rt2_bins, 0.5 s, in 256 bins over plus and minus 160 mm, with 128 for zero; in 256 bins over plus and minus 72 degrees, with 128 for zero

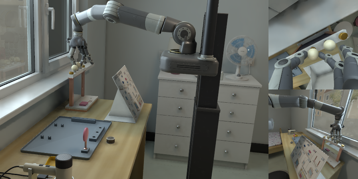R 724 -282 284, 1 0 -100, -50 -86 0, 34, tips 0 -30 176, 30 95 177, 0 27 178, -30 103 174. Base. Camera 86 1724 653, 12 -96 -25, -99 -14 5

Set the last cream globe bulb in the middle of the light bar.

0 129 128 126 128 128 107 224 128 129 128 128 128 128 128 127 128 128 128 128 128 128 128
